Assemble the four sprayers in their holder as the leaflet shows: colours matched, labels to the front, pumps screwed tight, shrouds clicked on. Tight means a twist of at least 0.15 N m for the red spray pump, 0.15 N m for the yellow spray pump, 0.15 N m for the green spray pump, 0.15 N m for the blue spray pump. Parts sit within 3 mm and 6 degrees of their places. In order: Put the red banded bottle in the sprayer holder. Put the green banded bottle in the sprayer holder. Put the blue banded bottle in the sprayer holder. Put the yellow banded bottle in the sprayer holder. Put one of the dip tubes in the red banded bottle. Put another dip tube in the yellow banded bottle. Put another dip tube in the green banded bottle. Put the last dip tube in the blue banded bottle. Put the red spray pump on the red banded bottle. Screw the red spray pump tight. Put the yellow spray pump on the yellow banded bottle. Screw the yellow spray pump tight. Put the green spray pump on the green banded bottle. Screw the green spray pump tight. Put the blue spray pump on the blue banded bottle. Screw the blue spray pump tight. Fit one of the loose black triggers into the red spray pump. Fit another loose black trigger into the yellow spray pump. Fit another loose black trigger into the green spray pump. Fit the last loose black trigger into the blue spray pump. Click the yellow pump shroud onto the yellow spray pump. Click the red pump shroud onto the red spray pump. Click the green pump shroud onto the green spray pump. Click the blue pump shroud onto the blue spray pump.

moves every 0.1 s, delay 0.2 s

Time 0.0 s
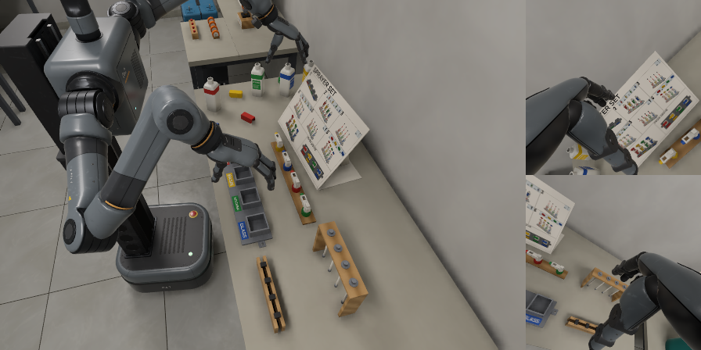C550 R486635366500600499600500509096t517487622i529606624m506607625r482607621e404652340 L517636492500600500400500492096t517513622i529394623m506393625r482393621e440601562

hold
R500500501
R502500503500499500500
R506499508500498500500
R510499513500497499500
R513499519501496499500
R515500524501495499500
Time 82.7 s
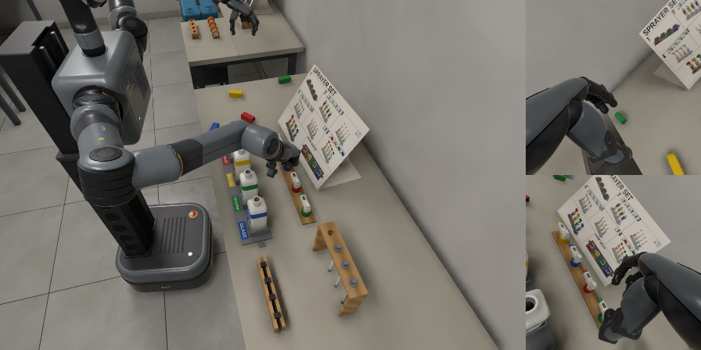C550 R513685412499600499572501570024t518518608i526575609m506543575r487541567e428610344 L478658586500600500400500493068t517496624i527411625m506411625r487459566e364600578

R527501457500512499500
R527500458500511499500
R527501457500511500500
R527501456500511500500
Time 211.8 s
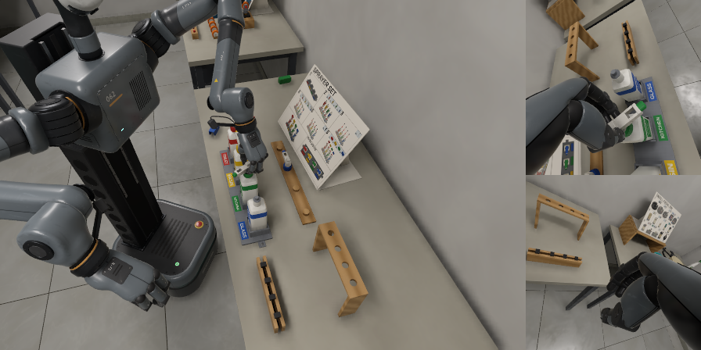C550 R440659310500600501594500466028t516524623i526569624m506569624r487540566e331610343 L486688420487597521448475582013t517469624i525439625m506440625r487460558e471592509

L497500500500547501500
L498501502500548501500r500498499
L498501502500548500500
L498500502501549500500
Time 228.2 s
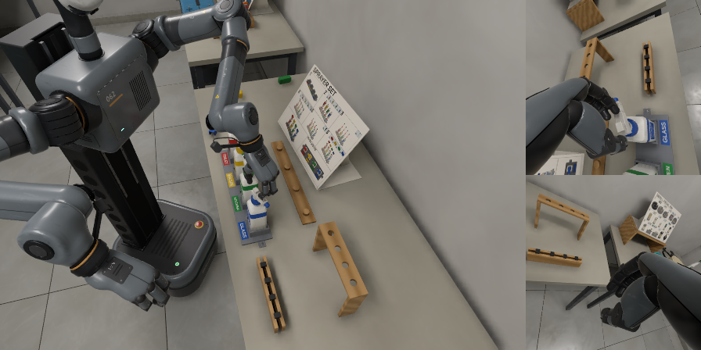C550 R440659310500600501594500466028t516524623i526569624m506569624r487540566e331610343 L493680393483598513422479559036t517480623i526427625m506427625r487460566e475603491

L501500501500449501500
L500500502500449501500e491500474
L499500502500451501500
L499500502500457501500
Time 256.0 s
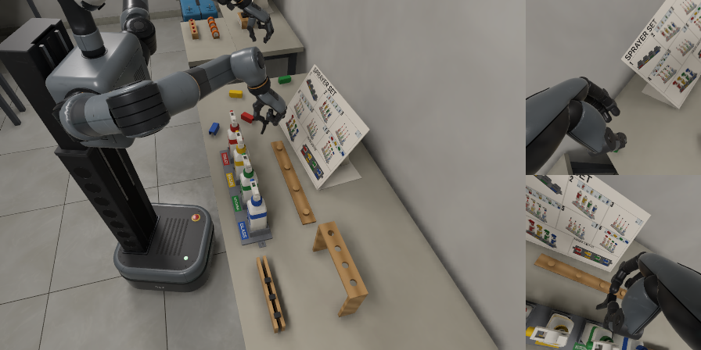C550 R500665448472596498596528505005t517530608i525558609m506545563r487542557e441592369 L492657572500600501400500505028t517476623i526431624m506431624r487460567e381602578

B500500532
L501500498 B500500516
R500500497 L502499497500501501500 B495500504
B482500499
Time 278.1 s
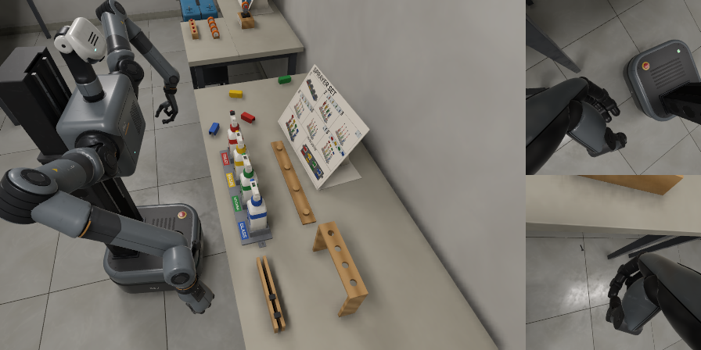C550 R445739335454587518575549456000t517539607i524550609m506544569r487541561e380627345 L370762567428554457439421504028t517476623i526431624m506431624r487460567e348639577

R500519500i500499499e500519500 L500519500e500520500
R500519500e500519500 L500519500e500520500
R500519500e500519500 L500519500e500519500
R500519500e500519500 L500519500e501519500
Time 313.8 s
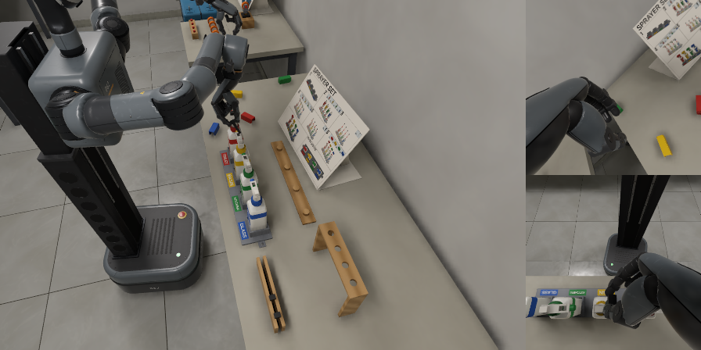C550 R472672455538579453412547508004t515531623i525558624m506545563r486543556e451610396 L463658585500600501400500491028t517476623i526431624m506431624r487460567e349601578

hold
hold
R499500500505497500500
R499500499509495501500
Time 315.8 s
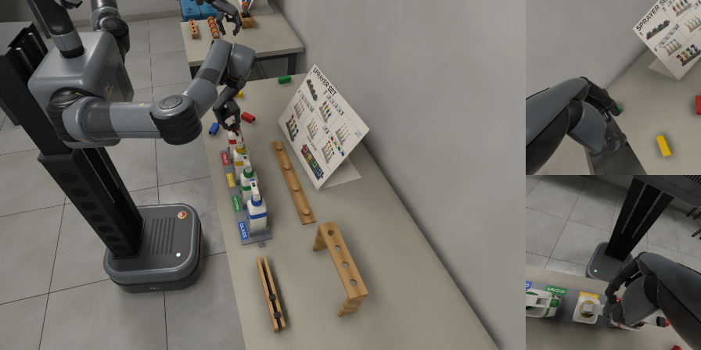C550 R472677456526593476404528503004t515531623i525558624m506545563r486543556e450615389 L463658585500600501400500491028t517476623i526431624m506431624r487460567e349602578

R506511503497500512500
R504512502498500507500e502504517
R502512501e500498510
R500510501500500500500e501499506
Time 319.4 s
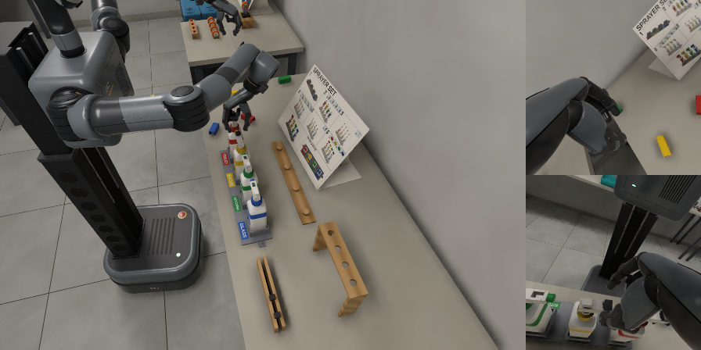C550 R476679458505595470400506503021t517520623i526572625m506544575r487540566e453618403 L463658585500600501400500491028t517476623i526431624m506431624r487460567e349601578

R500454500e495478503
R500472500e496486502
R500490500e499494502
hold
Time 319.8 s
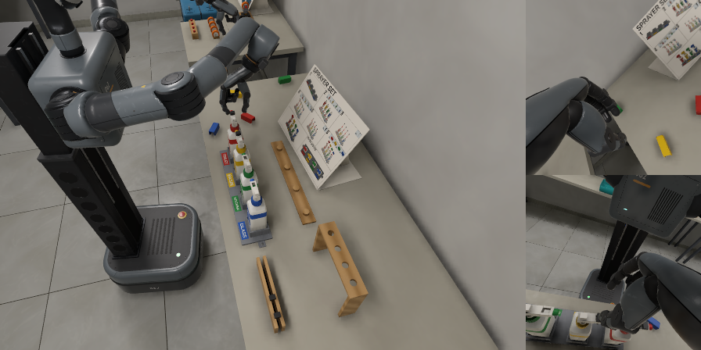C550 R476659457505595470400506503021t517520623i526572625m506544575r487540566e451608403 L463658585500600501400500491028t517476623i526431624m506431624r487460567e349602578

hold
hold
hold
hold
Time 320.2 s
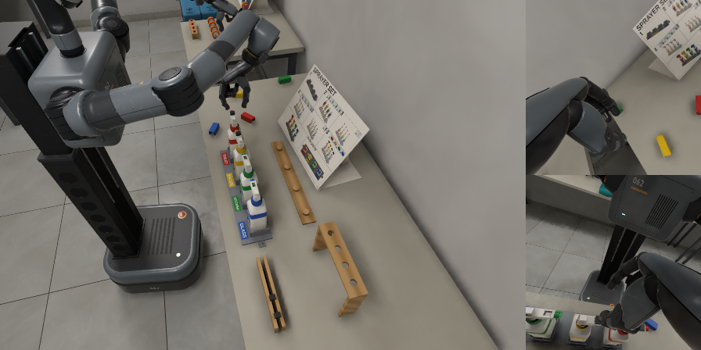C550 R476657457504595470400505503021t517520623i526572625m506544575r487540566e450606403 L463658585500600501400500491028t517476623i526431624m506431624r487460567e349601578

Rt500497501i500505501
Rt500487502i502516502
Rt500476501i502526501
Rt500472498i502525499
Rt501479497i502518497
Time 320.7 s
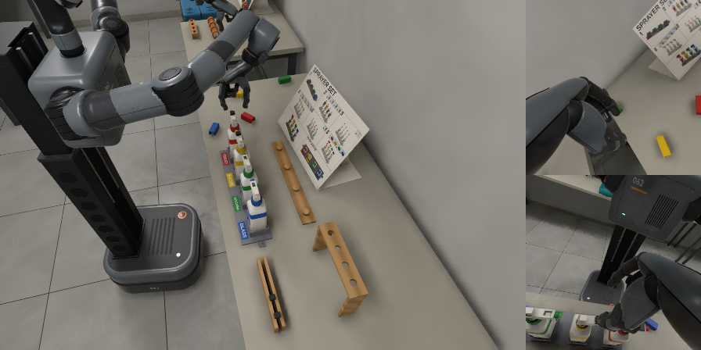C550 R476657457504595470400505503034t517513625i527582627m506544575r487540566e450606403 L463658585500600501400500491028t517476623i526431624m506431624r487460567e349601578

hold
hold
hold
hold
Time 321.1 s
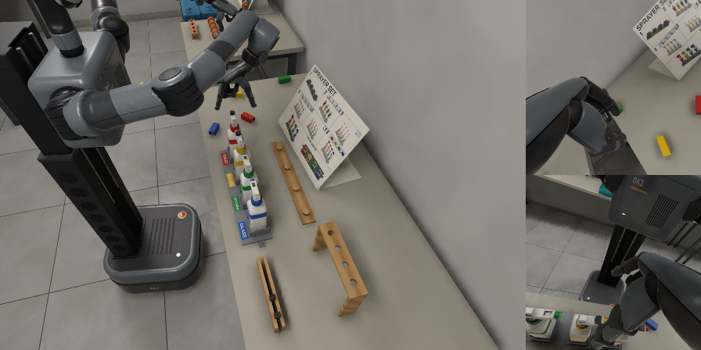C550 R476657457504595470400505503069t517488622i529604624m506544575r487540566e450606403 L463658585500600501400500491028t517476623i526431624m506431624r487460567e349601578

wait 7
R504498492501505499500t500510502i500496501
R509497482502512497500t499515502i499491501
R515504469503520494500t499517497i499490500
R519514460504526493500t500512494i500493499e491500456
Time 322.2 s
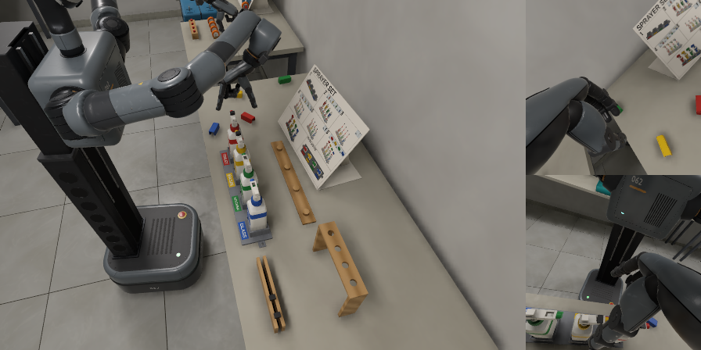C550 R477656455504595470401507508064t517492623i528600625m506544575r487540566e450606402 L463658585500600501400500491028t517476623i526431624m506431624r487460567e349601578

R522519456505528493500t501510488e488502454
R522520456504529492500t501511487i500495493e485503455
R522521456504530493500t500511490i500490487
R522521456504530493500t499509495i499489485
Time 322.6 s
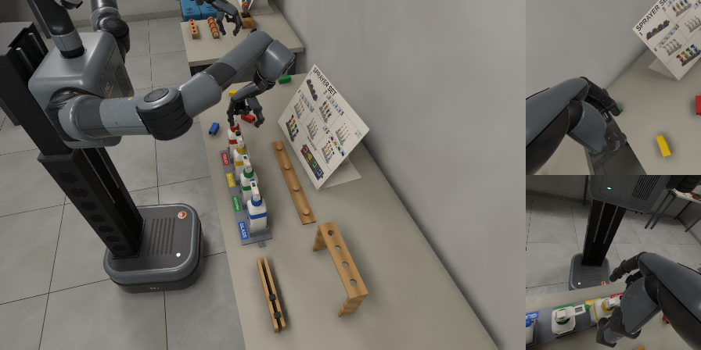C550 R486662438503597474413515547041t518510615i527590625m506544575r487540566e447606384 L463657585500600501400500492028t517476623i526431624m506431624r487460567e349602578

R520521456504530493500t499502498i499490489
R519521455504530493500t500502499i500500499e478504466
R517522454505530494500t500505499i500500502m500500499r500500499e478503470
R516522454505530494500t500502500i500498499m500500501r500500501
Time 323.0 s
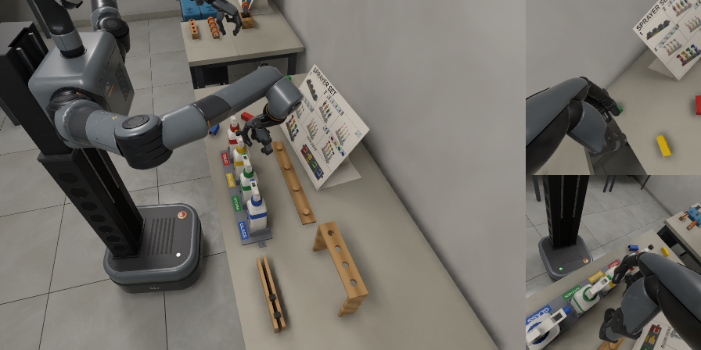C550 R495672419502598478446519582025t517519608i527576610m506544575r487540566e439610366 L463658585500600501400500492028t517476623i526431624m506431624r487460567e349602578

R514521454504530495500i500497497
R512521453503530495500m500500501r500500501
R510522453504531495500i500497499
R507522452504531495500i500497499m500500499r500500499e475501481
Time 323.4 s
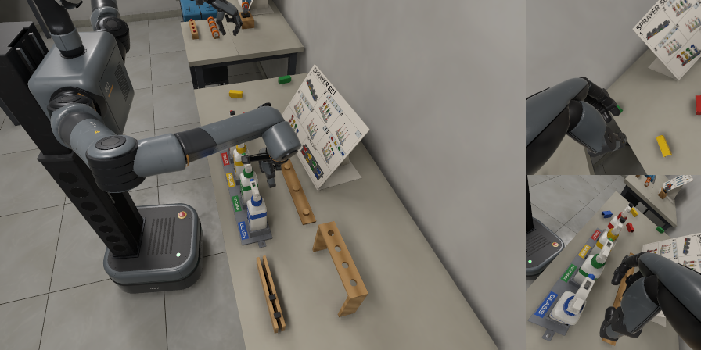C550 R502682398501599484491516598022t517521608i527575609m506544575r487540567e429612353 L463658585500600501400500491028t517476623i526431624m506431624r487460567e349602578

R505521452503531496500t501503499i500494498m500500497r500500497
R504521452503531497500t501500500i500499500m500500499r500500499
R502522452504530497500t500499500m500500501r500500501
R500522452504530497500
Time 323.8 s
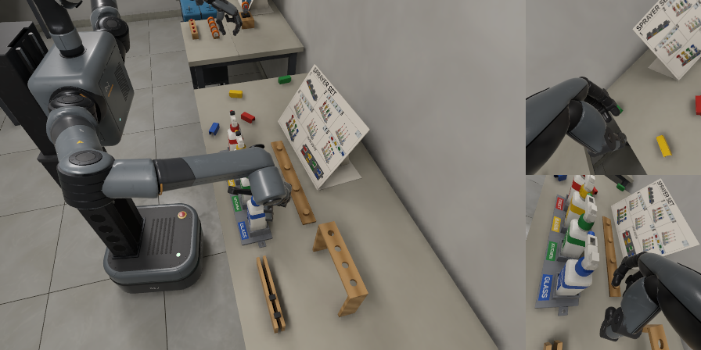C550 R505692377500599489538510592019t517522607i526571608m506544573r487540565e418613345 L463658585500600501400500491028t517476623i526431624m506431624r487460567e349601578

R498522451503531497500
R498521451503531498500
R498522451503530499500e492500497
R499522452503530499500
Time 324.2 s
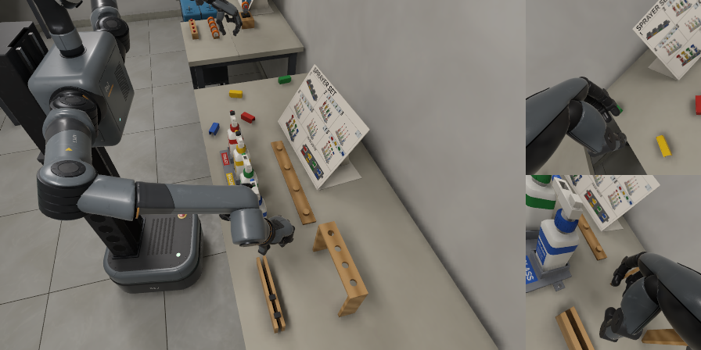C550 R505701356500600495577504564021t517520608i526572609m506544575r487540567e409614340 L463658585500600501400500492028t517476623i526431624m506431624r487460567e349601578

R499524455502529499500
R498526459502526500500
R499525473501517500500
R500523487500508500500
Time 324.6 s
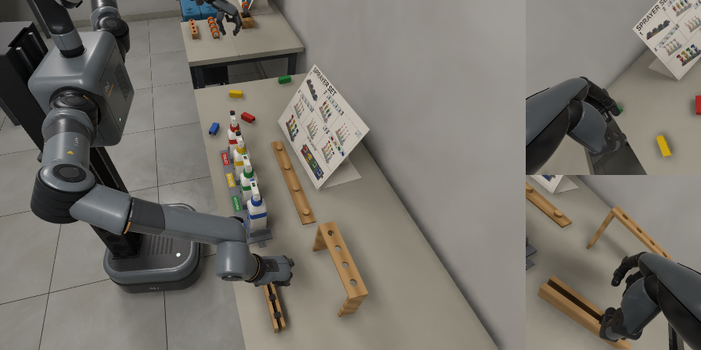C550 R504712335499600500597501524021t517520608i526572609m506544575r487540567e407616339 L463658585500600501400500491028t517476623i526431624m506431624r487460567e349601578

R501514496500503500500
hold
R500500501
hold
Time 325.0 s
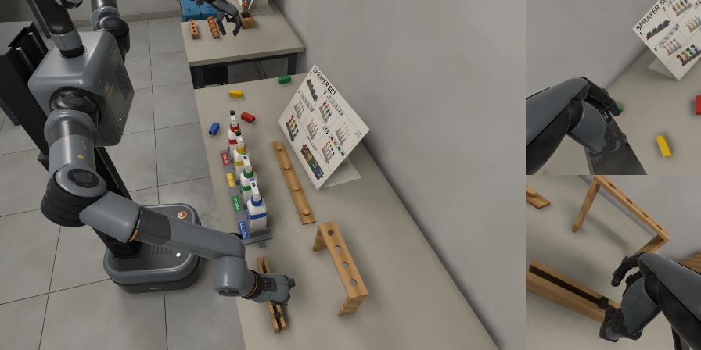C550 R504719329499600501599501512021t517520608i526572609m506544575r487540567e410619340 L463658585500600501400500491028t517476623i526431624m506431624r487460567e349601578

R500501501t500503500i500498500
R500504500500499499500t500505500i499495500
R501508499500498499500
R501512499499498500500i499495500
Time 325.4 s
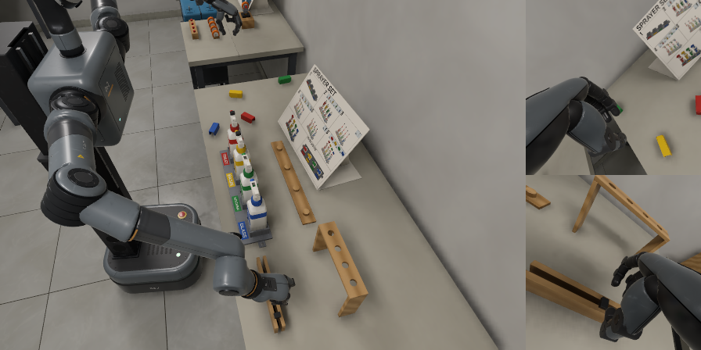C550 R504719329499600501599501512019t517521608i526571609m506544575r487540567e410619340 L463658585500600501400500491028t517476623i526431624m506431624r487460567e349601578

R500515499499498500500t500502500i499495500
R500513500
R500510500t500502500i500495500
Rt500503500i500495500
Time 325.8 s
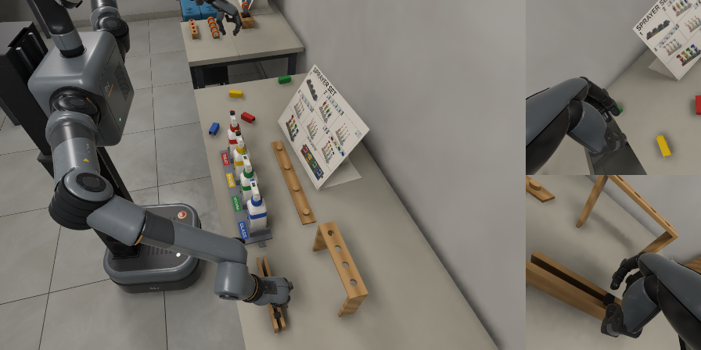C550 R504725329499600500599501515012t517526608i526565609m506544575r487540567e412623340 L463658585500600501400500491028t517476623i526431624m506431624r487460567e349601578

Rt500503500i500495500
R499500500t500503500i500495500
Rt500499500i500499500
Rt501502498i500498498m500500499r500500499
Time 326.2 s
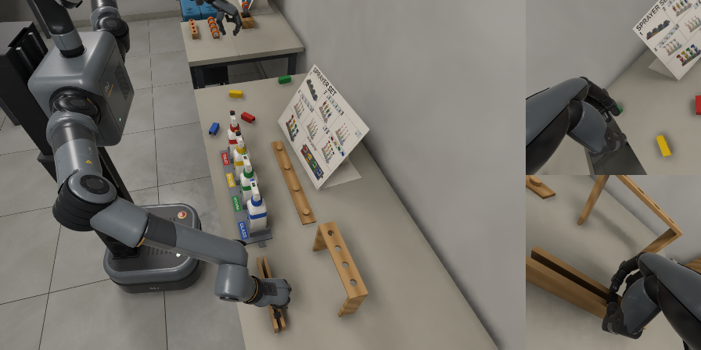C550 R504727329500600500599500515007t517528608i525560609m506544575r487540567e413624340 L463658585500600501400500491028t517476623i526431624m506431624r487460567e349601578

Rt501504498i500496497m500500497r500500497
Rt501505498i500495497
Rt500505499i499494498m500500497r500500497
Rt500505499m500500497r500500497
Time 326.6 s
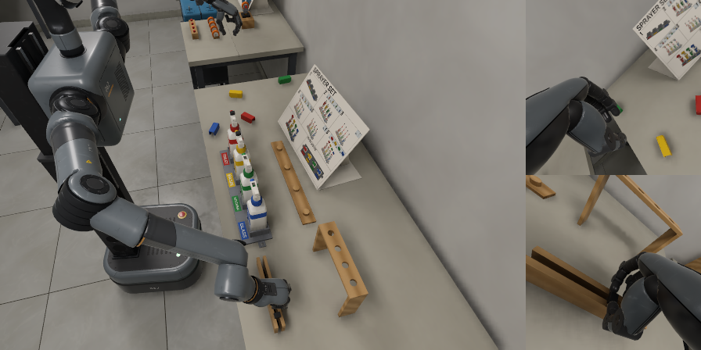C550 R504727329500600500599500515006t518529607i525559608m506544573r487540565e413624340 L463658585500600501400500491028t517476623i526431624m506431624r487460567e349601578

Rm500500497r500500497
Rm500500497r500500497
Rt501505498m500500497r500500497
R500499500
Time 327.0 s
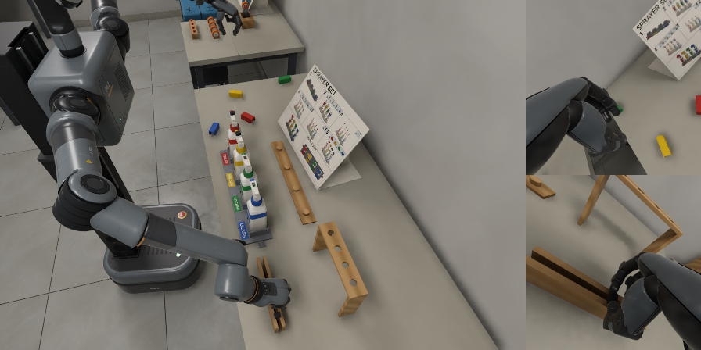C550 R504727329500600500599500515005t517530607i525559609m506544570r487540561e413624340 L463658585500600501400500491028t517476623i526431624m506431624r487460567e349601578

R500493500i499493496m500500497r500501497
R500485500e498489500
R499475500m500500497
R499466500m500501498r500501499
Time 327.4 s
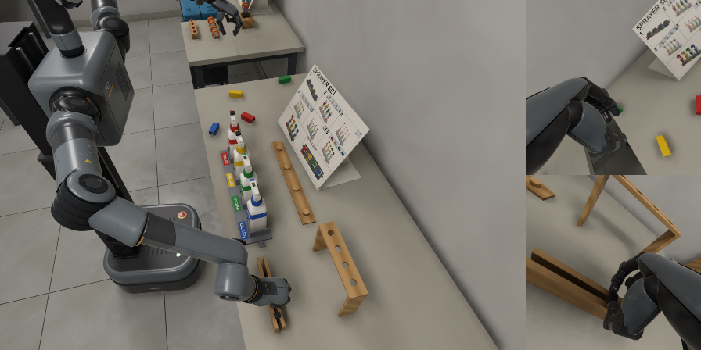C550 R504725329499600500599501515005t517530607i525559609m506544566r487541558e412624340 L463658585499600501400500491028t517476623i526431624m506431624r487460567e349601578

R499456501
R498450503
R496449508500500501500
R494451514500500502500
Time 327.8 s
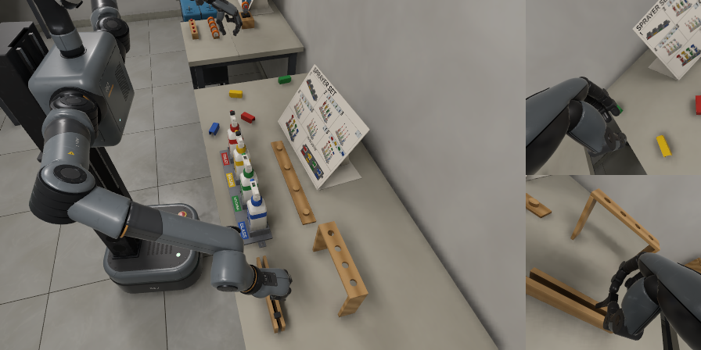C550 R504708329500600500599500515005t517530607i525559609m506545564r487542557e407616339 L463658585500600501400500492028t517476623i526431624m506431624r487460567e349602578

R489455522500501503500
R485460529500501503500
R481469536499501504500
R479478541499501505500
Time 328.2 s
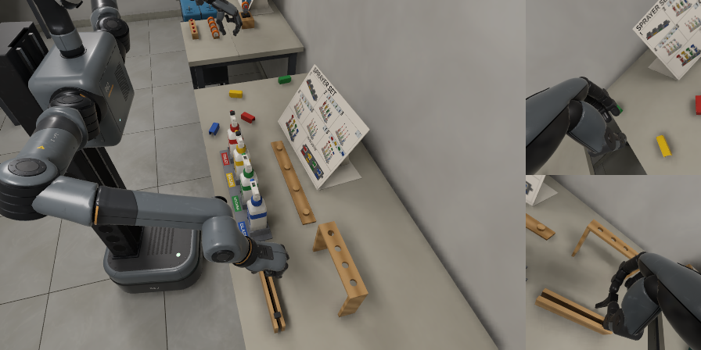C550 R499688337497600499599503514005t517530607i525559609m506545564r487542557e395610337 L463658585500600501400500492028t517476623i526431624m506431624r487460567e349602578

R478486545499501505500
R478492547499501506500
R480495549499501506500
R484495549499501506500
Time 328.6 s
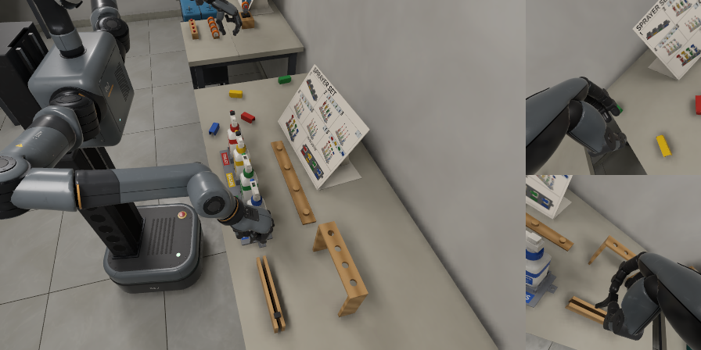C550 R490679355490600497599510512005t517530607i525559609m506545564r487542557e385608336 L463658585500600501400500491028t517476623i526431624m506431624r487460567e349602578

R487495551499501506500
R491495552499501506500
R495495552499501506500
R499494552499501506500e536496508
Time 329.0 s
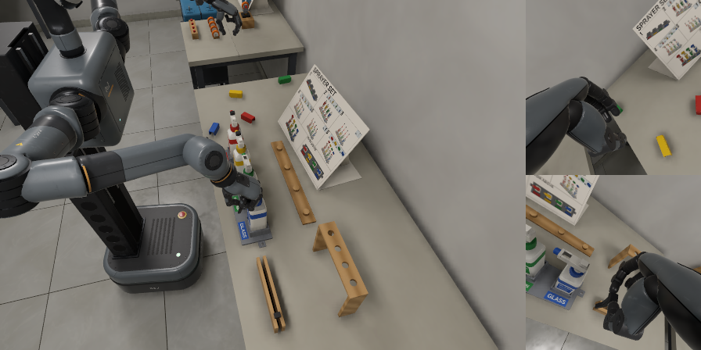C550 R483676377482598495598519510005t517530607i525559609m506545564r487542557e387607336 L463658585500600501400500491028t517476623i526431624m506431624r487460567e349602578

R503494553499501505500e542494513
R506494552498501505500e545494517
R508495552498501506500e547495522
R509495552499501505500e546495527
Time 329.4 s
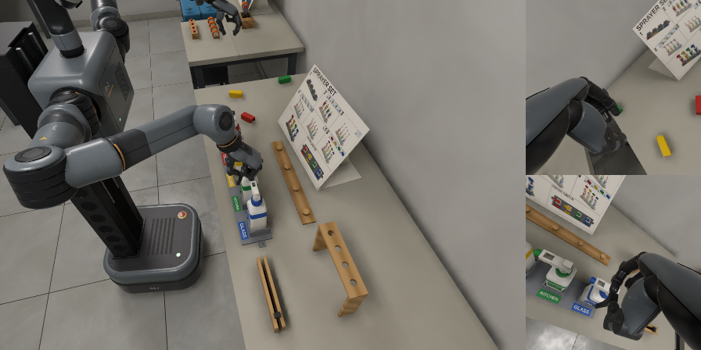C550 R482674401474596493596527508005t517530607i525559609m506545564r487542557e402606340 L463658585500600501400500491028t517476623i526431624m506431624r487460567e349601578

R509498551499501504500e543495530
R508502546499501504500
R506509531499501503500
R503515515
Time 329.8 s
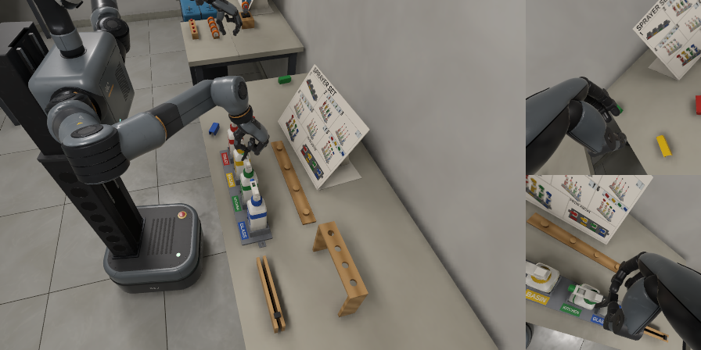C550 R486672423466594491594534505005t517530607i525559609m506545564r487542557e423603352 L463658585500600501400500491028t517476623i526431624m506431624r487460567e349602578

R501511505
hold
R499500499
hold
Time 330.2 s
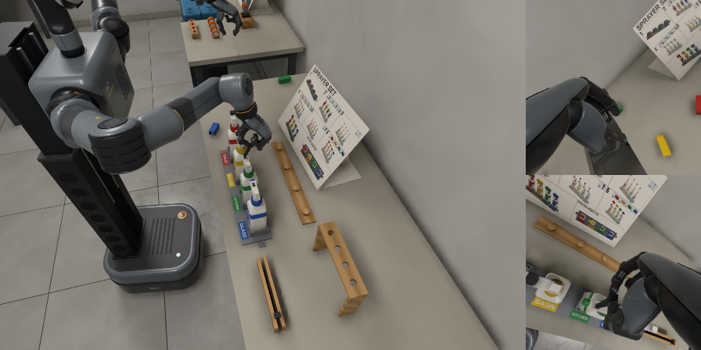C550 R487677430464593491593537504005t517530607i525559609m506545564r487542557e431605358 L463658585500600501400500491028t517476623i526431624m506431624r487460567e349602578

hold
R501500500500499501500
R501500500501497503500
R500500500501496503500
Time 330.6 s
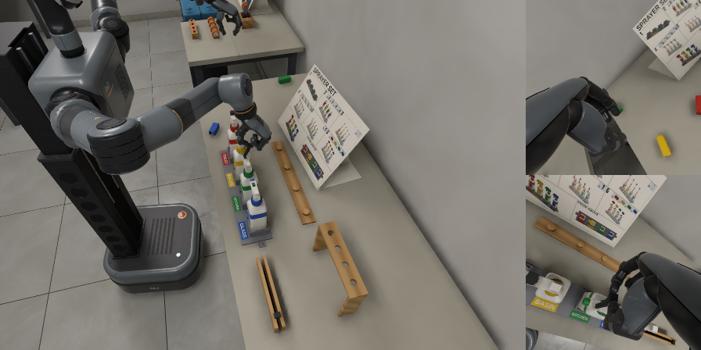C550 R487677429464593491593536505005t517530607i525559609m506545564r487542557e431605358 L463658585500600501400500491028t517476623i526431624m506431624r487460567e349602578

R500501500501496502500
R500503500
R500505500500499501500
R501504500
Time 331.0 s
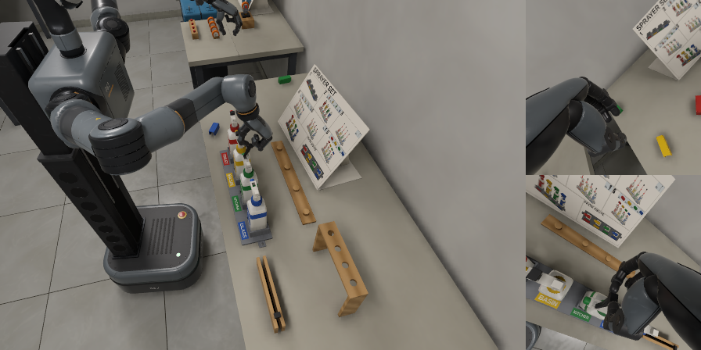C550 R487677429461592490591540510005t517530607i525559609m506545564r487542557e431605358 L463658585500600501400500491028t517476623i526431624m506431624r487460567e349602578

R502502500
R503501500
R503501501500500499500
R500500500501500495500
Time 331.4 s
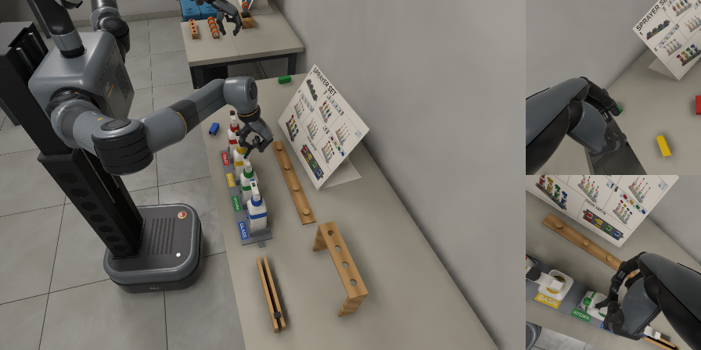C550 R488679430460591490591540510005t517530607i525559609m506545564r487542557e432606359 L463658585500600501400500491028t517476623i526431624m506431624r487460567e349602578

R496500498503500490500
R492502497504501486500
R489504496505501483500
R489507496506500483500
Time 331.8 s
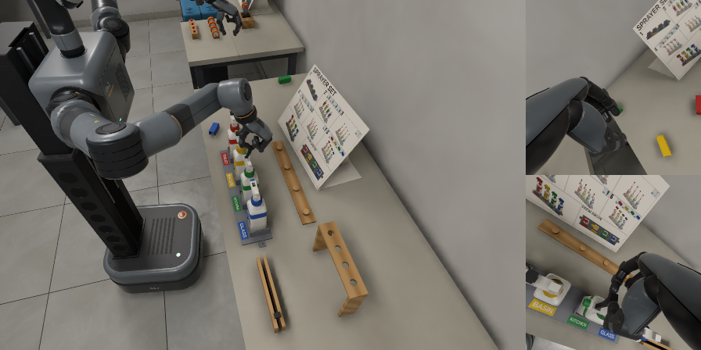C550 R488679429471595493595530511005t517530607i525559609m506545564r487542557e430606356 L463658585499600501400500491028t517476623i526431624m506431624r487460567e349602578

R490508498506499484500
R493511500504500488500t502505499m500500499r500501500
R496513501502500493500
R498513501501500497500e501504500
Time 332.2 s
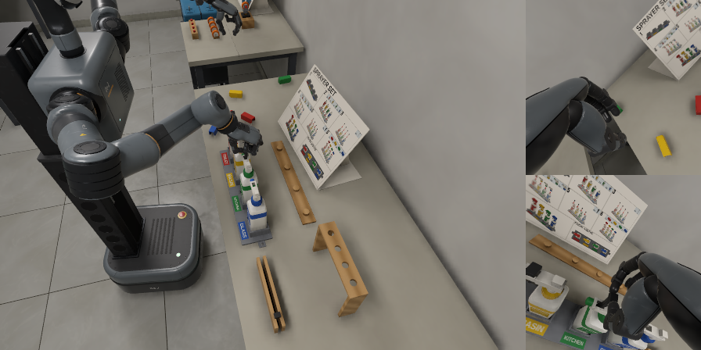C550 R484682428495600500599505512005t517530607i525559609m506545564r487542557e421610348 L463658585500600501400500492028t517476623i526431624m506431624r487460567e349602578

R499512501
R500509501
R500506500
hold
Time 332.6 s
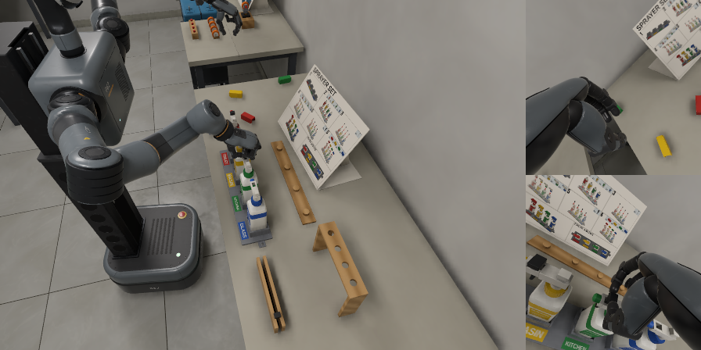C550 R483688429499600502599501512006t517529608i525558609m506545563r486543557e420612347 L463658585500600501400500491028t517476623i526431624m506431624r487460567e349601578

hold
hold
Rt501503499i500496498
R500499500t500500499i500499500
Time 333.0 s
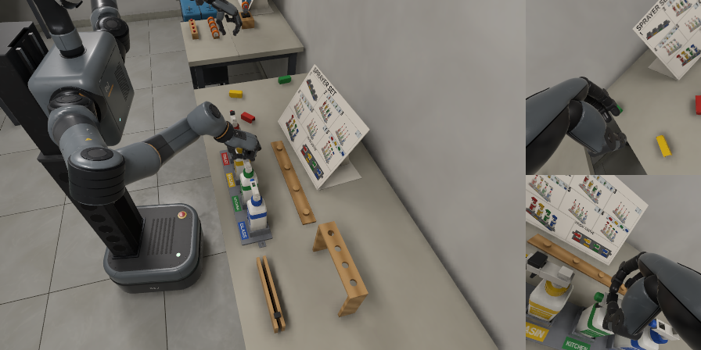C550 R483689429499600502599501512006t517529608i525558609m506545563r486543557e421613347 L463658585500600501400500491028t517476623i526431624m506431624r487460567e349601578

Rt500499500i500501500
R500496500t500498500i500502500
R500488499t500497500i500503499
R500480495t500497500i500503500
R503478481t500492500i501510500m500499504r500499504
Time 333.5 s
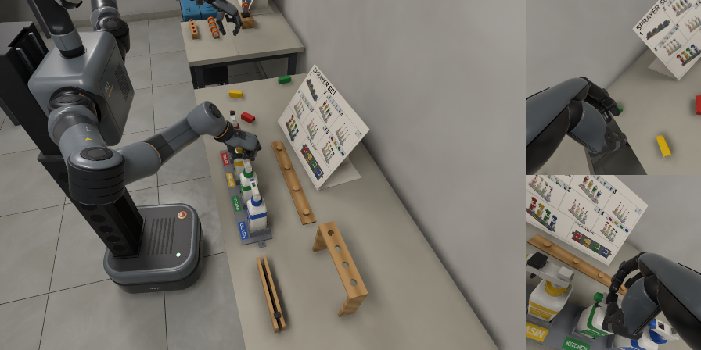C550 R483688429499600502599501512008t517528608i525560609m506545563r486543557e420613347 L463658585500600501400500491028t517476623i526431624m506431624r487460567e349602578

R507481465t500493501i501510500m500498507r500499505
R509491455t500496500m500499508r500499505
R510501451m500500507r500499505
R511507449m500501505r500499504
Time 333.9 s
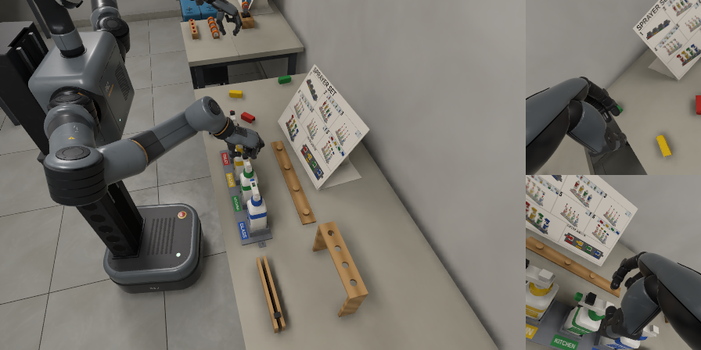C550 R485679421499600502599501512018t517521608i526568609m506544566r487542560e412609343 L463658585500600501400500491028t517476623i526431624m506431624r487460567e349602578

R511509450i500501500r500499504
R510510450m500500502
R510510450
R510510450
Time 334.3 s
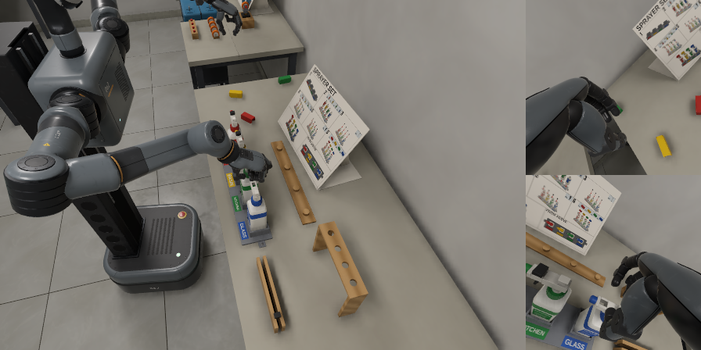C550 R490681399499600502599501512021t517520608i526572609m506544574r487541565e399609338 L463658585500600501400500492028t517476623i526431624m506431624r487460567e349602578

R510510450499500500500
R510510450
R510510451
R510510451
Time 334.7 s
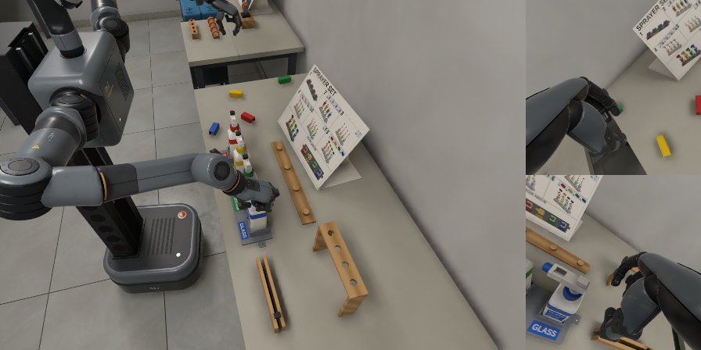C550 R494686377499600502599501513021t517520608i526572609m506544575r487541566e393609337 L463658585500600501400500492028t517476623i526431624m506431624r487460567e349602578

R510510450
R510510450
R510512451499501500500
R510515451e516502503
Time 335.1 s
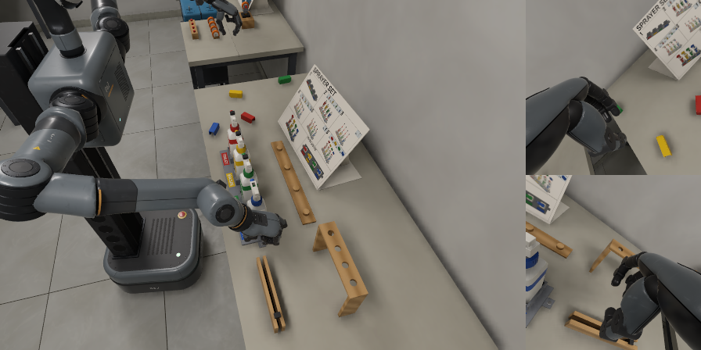C550 R499690354499600502599501512021t517520608i526572609m506544575r487541566e393610336 L463658585500600501400500491028t517476623i526431624m506431624r487460567e349602578

R510517453499500500500
R510521456
R507530459
R507535467
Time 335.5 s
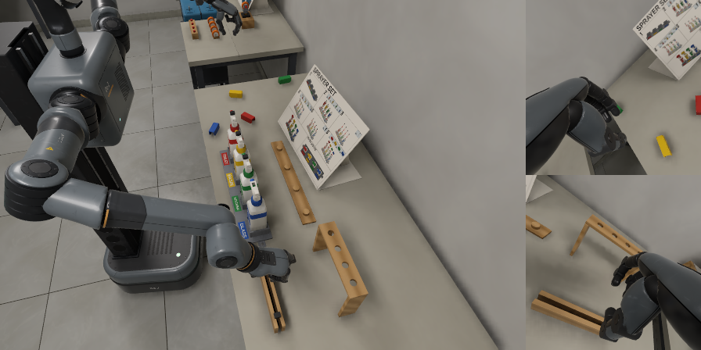C550 R503697333499600501599500512021t517520608i526572609m506544575r487541566e400611338 L463658585500600501400500491028t517476623i526431624m506431624r487460567e349601578

R505539476
R502535487
R500526496
R499513500
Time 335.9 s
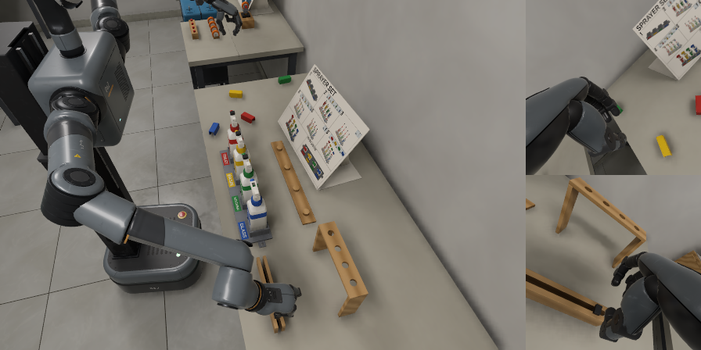C550 R506712318499600501599501512021t517520608i526572609m506544575r487541566e411620340 L463658585500600501400500491028t517476623i526431624m506431624r487460567e349601578

R500504500
R500500500
hold
Rt500503500i500497500
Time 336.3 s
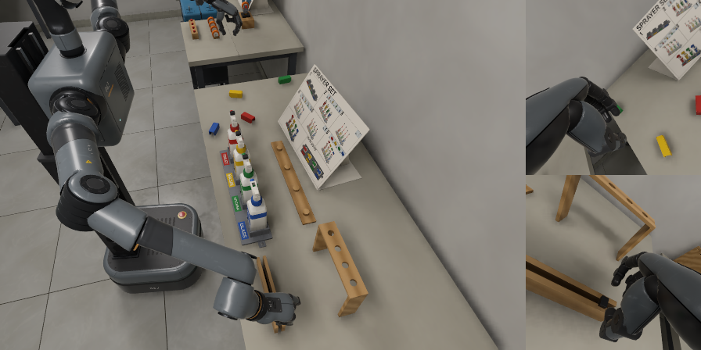C550 R506719317499600501599501512021t517520608i526572609m506544575r487541566e413625341 L463658585500600501400500491028t517476623i526431624m506431624r487460567e349601578

R501503500t500505500i500495500
R501508500
R501512500i500495500e508505504
R501514499t500502500i500495500e508506505
